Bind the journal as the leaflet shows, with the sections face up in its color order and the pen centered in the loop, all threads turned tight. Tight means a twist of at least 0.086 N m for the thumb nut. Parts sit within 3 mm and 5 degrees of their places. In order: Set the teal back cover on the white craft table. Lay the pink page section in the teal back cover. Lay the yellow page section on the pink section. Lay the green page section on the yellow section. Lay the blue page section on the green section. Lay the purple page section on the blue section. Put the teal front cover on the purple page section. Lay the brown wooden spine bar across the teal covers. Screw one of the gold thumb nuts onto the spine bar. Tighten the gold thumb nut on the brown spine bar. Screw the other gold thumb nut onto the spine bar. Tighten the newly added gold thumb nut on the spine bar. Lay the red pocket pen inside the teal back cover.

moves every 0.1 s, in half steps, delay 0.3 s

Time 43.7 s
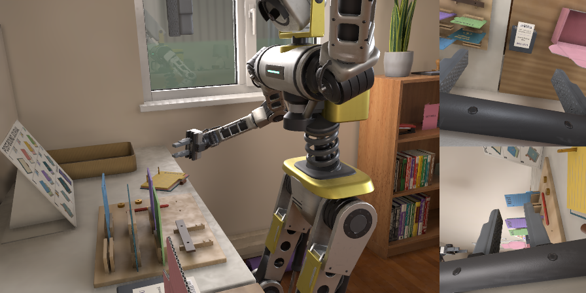C516 R451596574443495418482598507029e548569608 L482498412500600500526500403110e548467396

R510466376508464531500
R513466377511462531500
R517464379514460532500
R520464381516460532500
R524466384519456536500
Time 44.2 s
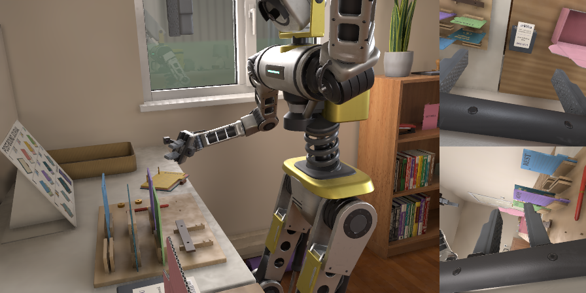C516 R453586539476488404452588501029e535575604 L482498412500600500526500403110e548467396

R526466387522454541500
R526470387526452547500
R523474385531452551500
R515482385534454556500
R505490384539460560500
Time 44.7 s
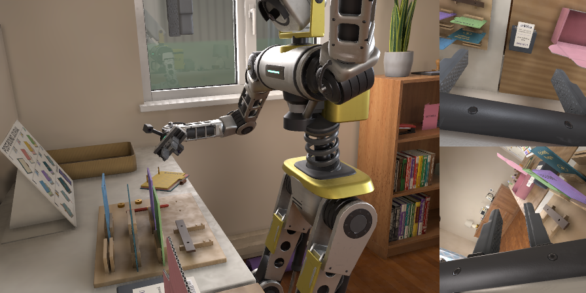C516 R459577510515502401428568490029e517576600 L482498412500600500526500403110e548467396

R494494385541468559500
R485498386543476558500
R482498388542486556500e414448379
R479494394538492551500
R482494414533496540500
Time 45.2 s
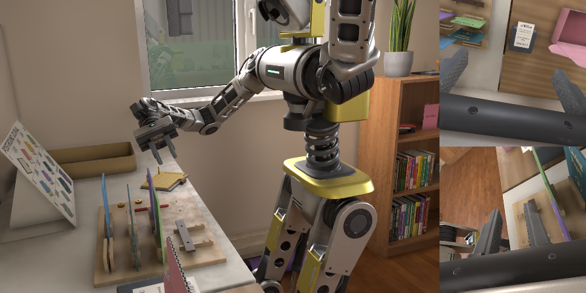C516 R460574475536556425407525474029e478567574 L482498412500600500526500403110e548467396

R487494437524500530500
R493496467513502516500
hold
hold
hold
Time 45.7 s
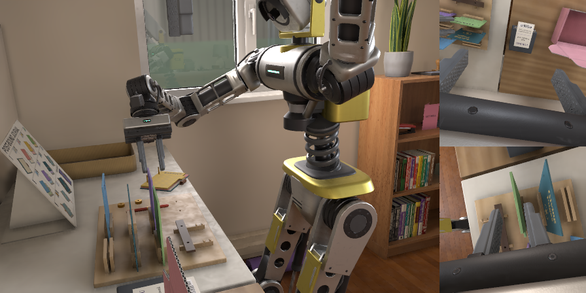C516 R457572455516582445404500473029e466555550 L482498412500600500526500403110e548467396

R503522491
R505542482
R506552477
R506552477
R504546481
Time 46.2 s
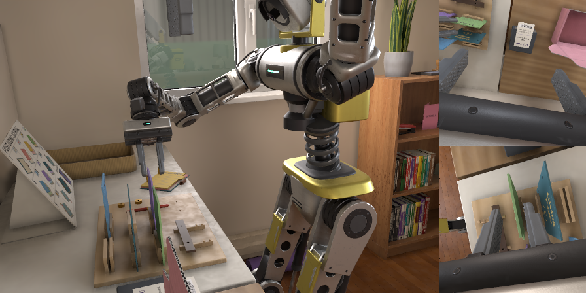C516 R457576454516582445404500473029e466555549 L482498412500600500526500403110e548467396

R505536485
R503522491
hold
hold
R501498502500498500470
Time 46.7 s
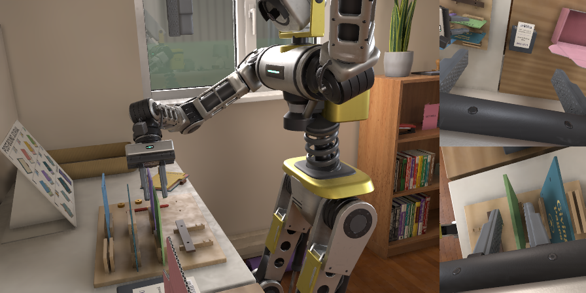C516 R459588449516582445404500473029e469560546 L482498412500600500526500403110e548467396

hold
R498500501
hold
hold
hold
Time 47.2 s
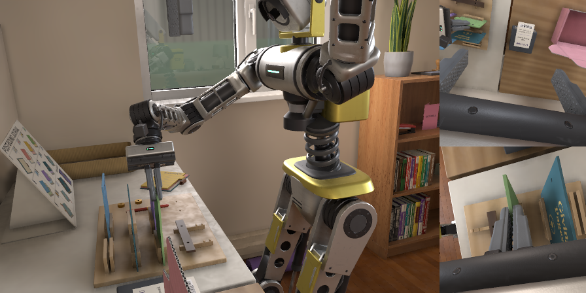C516 R459588448516582445404500472004e470561546 L482498412500600500526500403110e548467396

R500466500
R500430500
R500412500495502496500
R502414506487504492500
R500424526472510475500e506518539
R497436547458516461500
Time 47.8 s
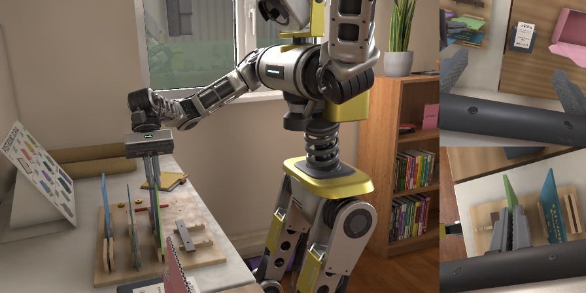C516 R458576448517581444404501473003e467556545 L482498412500600500526500403110e548467396

R492448575452522452500
R488456599453528450500
R485468612460528450500
R483480616467528453500
R481494617472528454500e586538592
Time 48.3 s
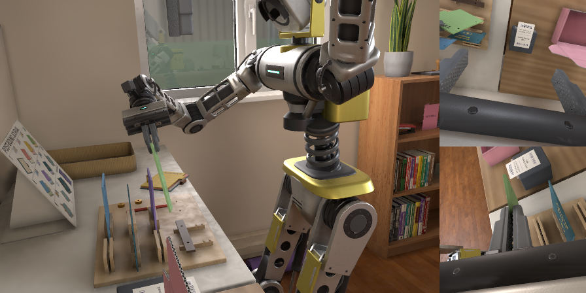C516 R457559465526547415405527486003e475567566 L482498412500600500526500403110e548467396

R481504617476526456500
R481512617478526459500
R481522620481528460500
R481530617483528463500
R483536616484528465500e591504541
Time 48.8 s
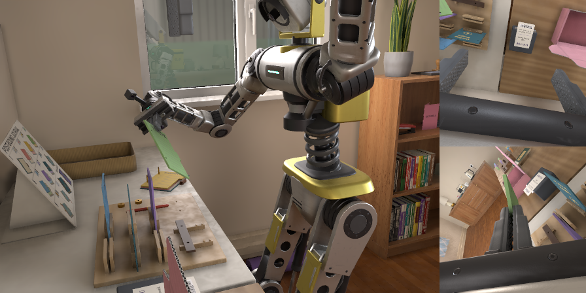C516 R452557497514513402422562497003e499575591 L482498412500600500526500403110e548467396

R483542616487528465500
R483548616487528465500
R483554616488528467500
R486558614487530470500
R488562613489532472500
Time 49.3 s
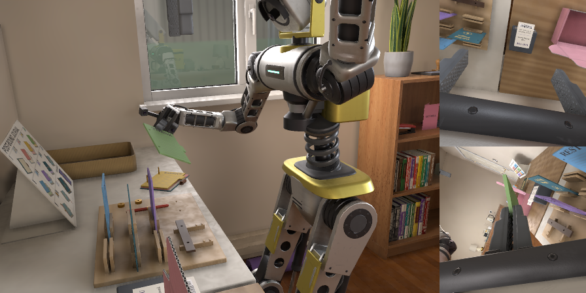C516 R448567530489498401447584505003e523575603 L482498412500600500526500403110e548467396

R490566612490532473500
R491568611491532475500
R491572611491532475500
R495576609491534475500
R496578608489538476500
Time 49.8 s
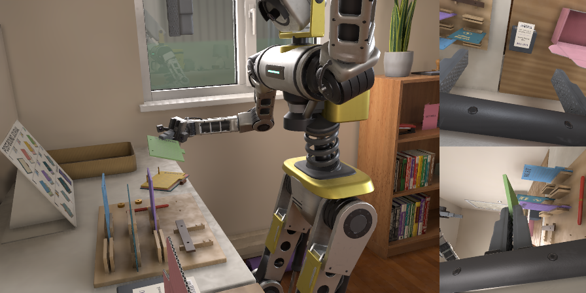C516 R445581558463495407470595507003e536575604 L482498412500600500526500403110e548467396

R497578602489540479500
R499576594490540480500
R500568574492538484500
R501554552493534490500
R500530526496520493500
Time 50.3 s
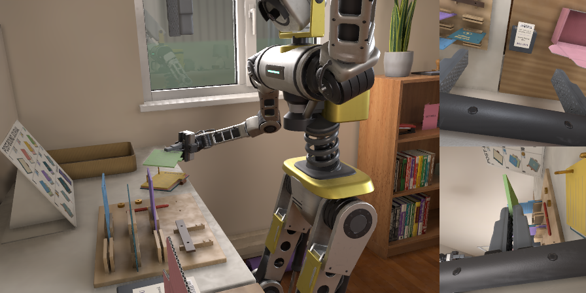C516 R443603589430498429494600503003e543577601 L482498412500600500526500403110e548467396

R500510507
R500502500500502500500
hold
hold
hold
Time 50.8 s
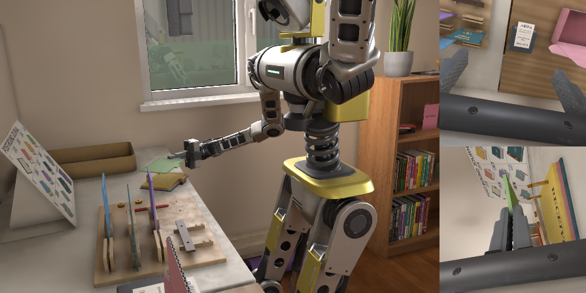C516 R444610596419500441500600500003e545579598 L482498412500600500526500403110e548467396

hold
R500510500
R502520499
R502522499
R500518500
R500514500
R500510500
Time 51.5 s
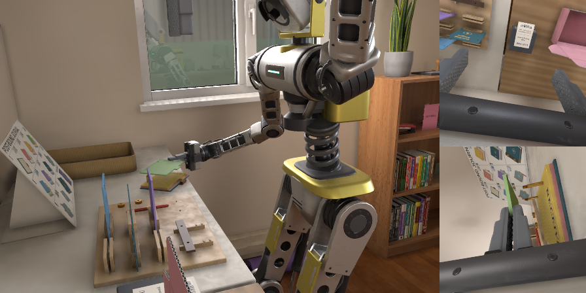C516 R444613596419500441499600500003e544580597 L482498412500600500526500403110e548467396

R500506500
R500506500
R500508500
R500508500
hold
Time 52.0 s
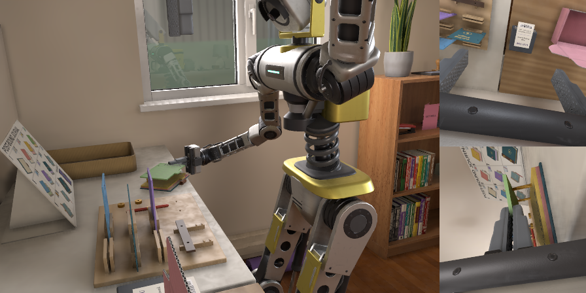C516 R444616596419500441500600500003e542581596 L482498412500600500526500403110e548467396

hold
hold
R500506500505500497500
R501512502511500495510
R501510502
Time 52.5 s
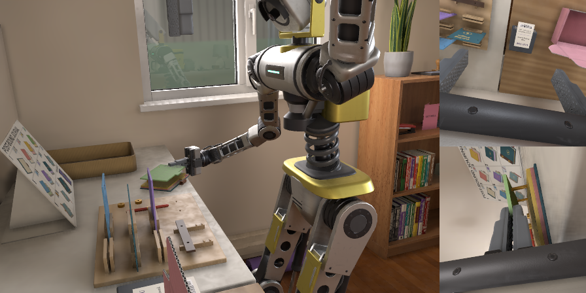C516 R444618596419500441500600500003e541581596 L482498412500600500526500403110e548467396

hold
hold
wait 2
R500498500509500485500
R504498502516500470500
R518496512512500475500
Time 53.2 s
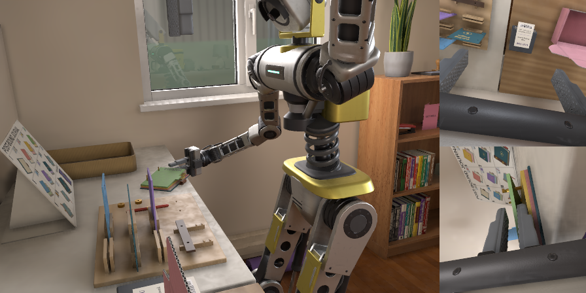C516 R444619596419504441502600505014e542581597 L482498412500600500526500403110e548467396

R531496522506500487500
R539492530503500493500
R537480528e529484505
R525452517
R508426502499498503516
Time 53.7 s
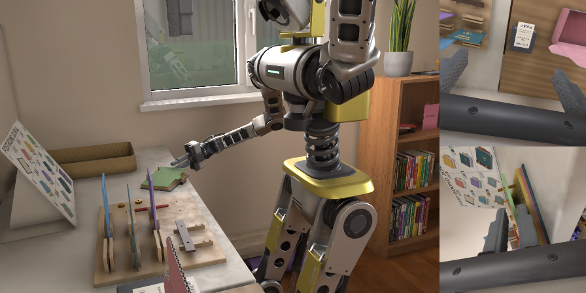C516 R449619600422524443519597514013e551572604 L482498412500600500526500403110e548467396

R489426469500486514500
R476440434500474529500
R466456408502468532500
R463468393506464532500
R462474387509464532500
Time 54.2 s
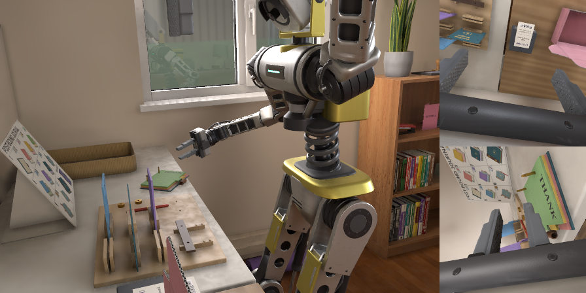C516 R451603598424519437512598516029e554569606 L482498412500600500526500403110e548467396

R463474385511464531500
R468472385513462530500
R470474385515460531500
R472472387519458533500
R473470389521458536500
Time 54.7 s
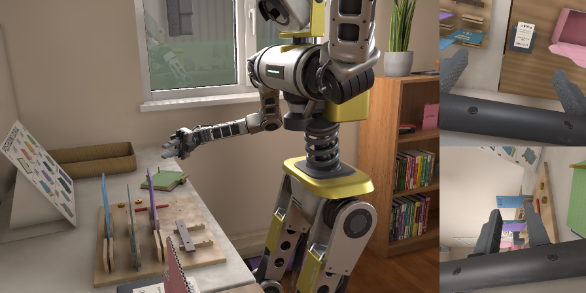C516 R441595568447504416475595521029e538576603 L482498412500600500526500403110e548467396

R478468390524454540500
R479468392526452540500
R479468392528452544500
R478470393533450547500
R477470396537450550500e385470437
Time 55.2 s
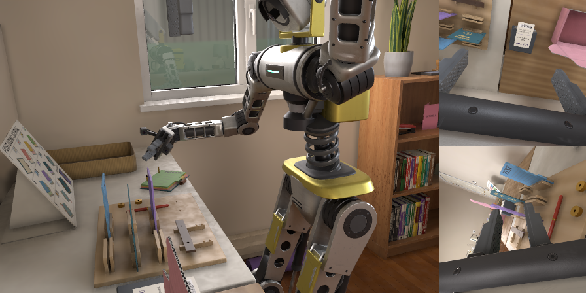C516 R434586537484510402437575518029e511576598 L482498412500600500526500403110e548467396

R475472397540452550500e389462425
R473474396542454549500
R468476399545456550500
R465478403543462548500
R465480410540468543500
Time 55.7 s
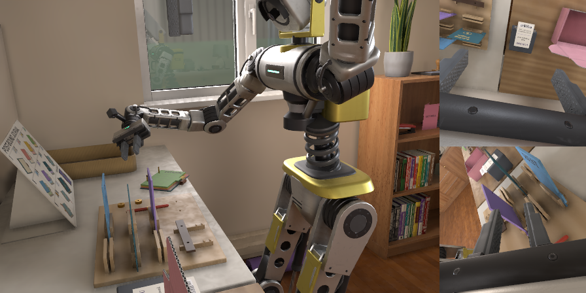C516 R428579510515540409408539501029e486570585 L482498412500600500526500403110e548467396

R472482428534476533500
R479486449525484524500
R487492473513492513500
hold
hold
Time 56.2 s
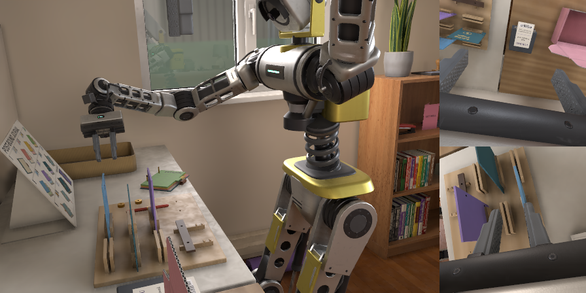C516 R419574485519577439403504476029e465551560 L482498412500600500526500403110e548467396

R501500502500502500500
R500500500
hold
R501504497
R503520491
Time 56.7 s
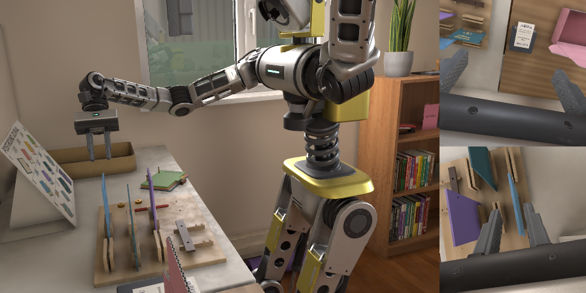C516 R418572482516582445404500472029e463548555 L482498412500600500526500403110e548467396

R505538482
R507548478
R507550478
R506544480
R503536483
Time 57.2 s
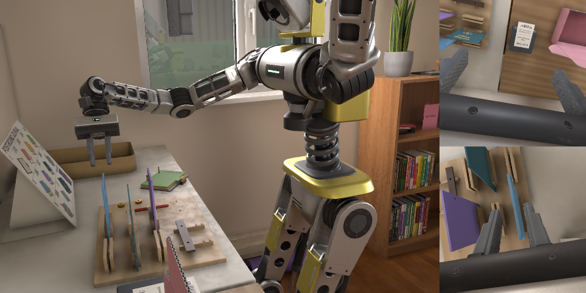C516 R418578479516582445404501473029e464550554 L482498412500600500526500403110e548467396

R503520491
hold
hold
R500500500500500500470
R500500500
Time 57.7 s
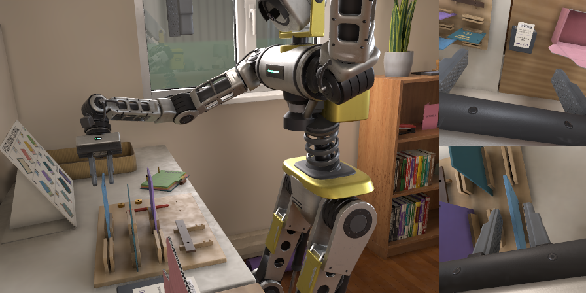C516 R420587475516582445404500473029e465553551 L482498412500600500526500403110e548467396

hold
hold
hold
hold
R500466500
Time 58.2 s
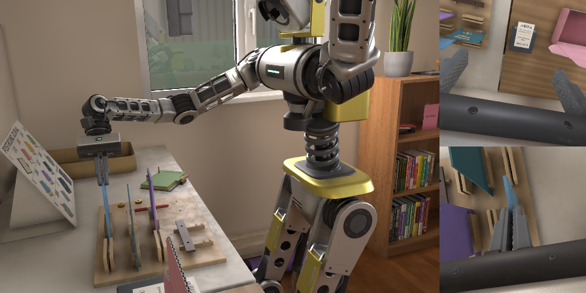C516 R420587475516582445404500473003e465553551 L482498412500600500526500403110e548467396

R499432503
R499414510494504499500
R498418523488510493500e496490524
R495454558479520483500
R494496593470530472500
R493516610465536465500
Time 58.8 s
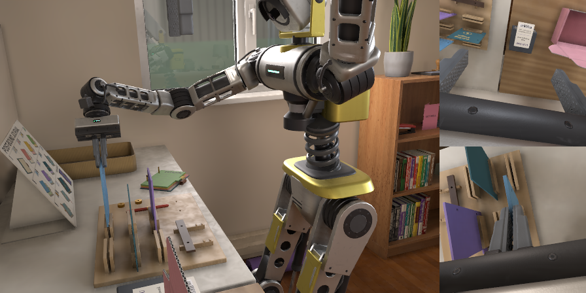C516 R420573476515580442403500475003e464549553 L482498412500600500526500403110e548467396

R496518610464538464500
R500518610466540463500
R503516610468540461500
R506518611468540461500e575538571
R508520612467540460500e581536562
